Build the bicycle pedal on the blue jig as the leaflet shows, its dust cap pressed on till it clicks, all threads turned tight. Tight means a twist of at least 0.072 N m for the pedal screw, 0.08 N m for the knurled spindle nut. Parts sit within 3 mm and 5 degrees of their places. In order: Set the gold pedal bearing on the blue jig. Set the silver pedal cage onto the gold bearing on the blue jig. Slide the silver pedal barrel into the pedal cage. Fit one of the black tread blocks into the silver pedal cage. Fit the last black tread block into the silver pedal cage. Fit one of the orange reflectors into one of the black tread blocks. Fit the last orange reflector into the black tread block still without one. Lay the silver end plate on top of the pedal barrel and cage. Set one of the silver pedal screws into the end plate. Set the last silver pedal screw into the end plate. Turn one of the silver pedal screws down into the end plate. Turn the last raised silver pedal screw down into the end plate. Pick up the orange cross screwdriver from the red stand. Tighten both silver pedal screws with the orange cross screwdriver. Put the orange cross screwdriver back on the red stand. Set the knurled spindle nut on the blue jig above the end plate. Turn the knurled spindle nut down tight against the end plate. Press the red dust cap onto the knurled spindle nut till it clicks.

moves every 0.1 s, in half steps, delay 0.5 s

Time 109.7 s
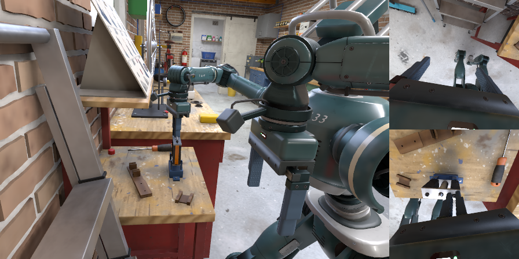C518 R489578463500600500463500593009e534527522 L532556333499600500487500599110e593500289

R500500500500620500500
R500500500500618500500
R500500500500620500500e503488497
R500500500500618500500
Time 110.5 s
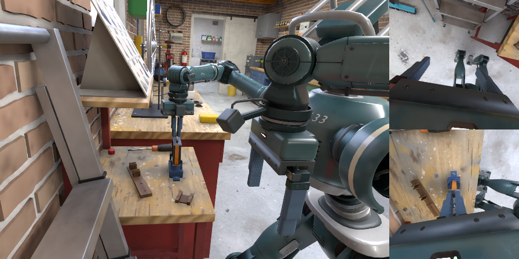C518 R489578463501600500598499521008e535523521 L532556333499600500487500599110e593500289

R500500500500382500500
R500500500500382500500e499506501
R500500500500380500500
R500500500500378500500
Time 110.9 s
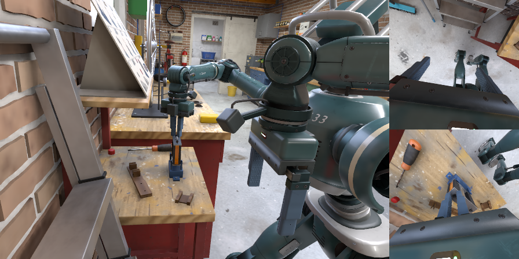C518 R489578463501600500593499464016e536522521 L532556333499600500487500599110e593500289

R500500500500380500500e499508501
R500500500500380500500
R501500499500380500500
R500500500500382500500e499506501
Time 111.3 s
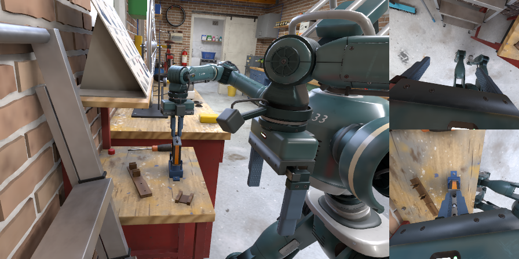C518 R489578463501600500590499545013e535523521 L532556333499600500487500599110e593500289

R500500500500398500487
R500500500500478500500
R500502500500566500500
R500502500500610500500e501492499
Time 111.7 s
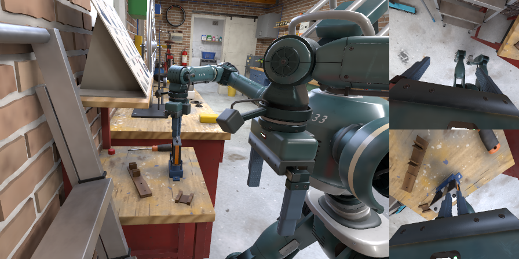C518 R489578463501600500521500598013e534525522 L532556333499600500487500599110e593500289

R500500500500618500500
R500500500500620500500e503488497
R500500500500620500500
R500500500500620500500
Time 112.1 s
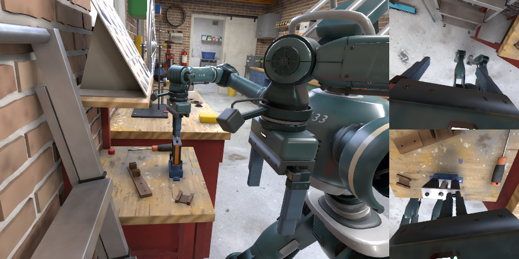C518 R489578463501600500463500593009e534526522 L532556333499600500487500599110e593500289

R500500500500620500500e503488497
R500500500500620500500
R500500500500618500500
R500500500500620500500e503488497
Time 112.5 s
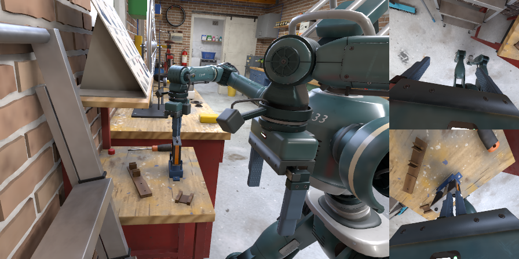C518 R489578463501600500545500589008e535525522 L532556333499600500487500599110e593500289

R500500500500602500510
R500500500500522500505
R500500500500434500500
R499500501500390500500e499506501
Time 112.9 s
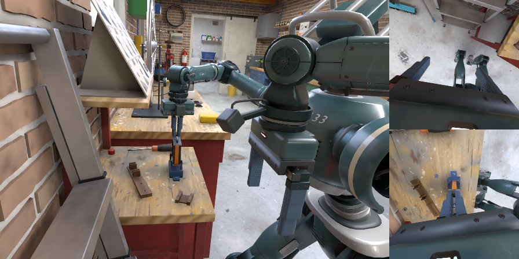C518 R489578463501600500598499522008e535523521 L532556333499600500487500599110e593500289

R500500500500380500500
R499500499500380500500
R500502500500380500500e497506500
R500500500500380500500
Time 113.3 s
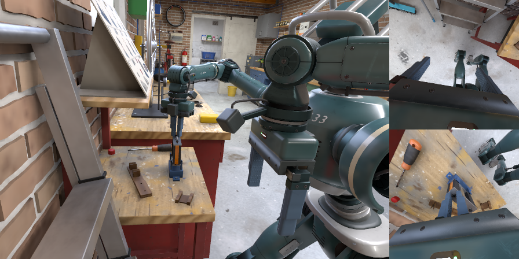C518 R489578462501600500593499464013e536521521 L532556333499600500487500599110e593500289

R501498499500380500500
R500500500500382500500
R500502500500382500500e499508501
R500500500500382500500
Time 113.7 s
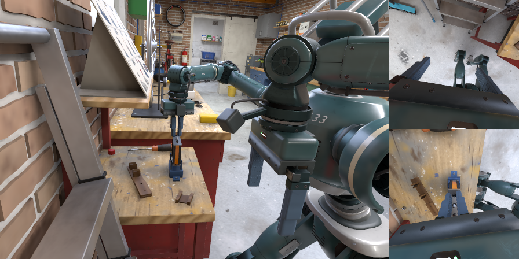C518 R489578462501600500589499545013e535524521 L532556333499600500487500599110e593500289

R500500500500390500500
R500500500500430500500
R500500500500474500500
R500500500
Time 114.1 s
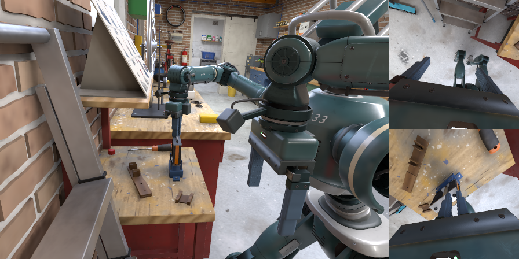C518 R489578462501600500521500598013e534526522 L532556333499600500487500599110e593500289

hold
R500500500500508500487
R500500500500548500500e501490499
R500500500500594500500
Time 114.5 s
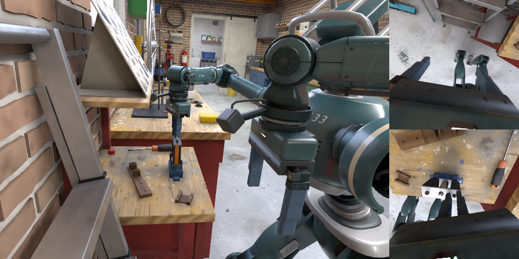C518 R489578462501600500450501587013e534527522 L532556333499600500487500599110e593500289

R500500500500616500500
R500500500501618499500e501492499
R500500500501618499500
R500500500500618500500e503486497
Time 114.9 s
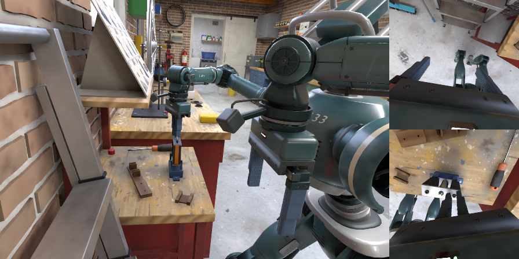C518 R489578462501600500450501587011e534527522 L532556333499600500487500599110e593500289

R500500500500620500500
R500500500500620500500
R500500500500620500500e504490499
R500500500500620500500
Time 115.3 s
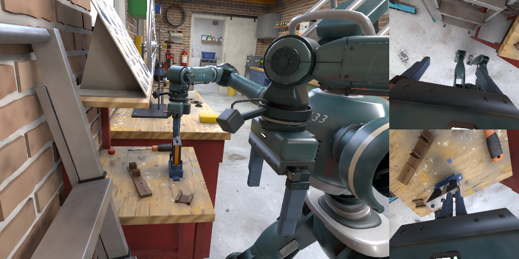C518 R489578463501600500525500597008e534525522 L532556333499600500487500599110e593500289

R500500500500618500500
R500500500500602500510e504488499
R500500500500522500505
R500500500500434500500
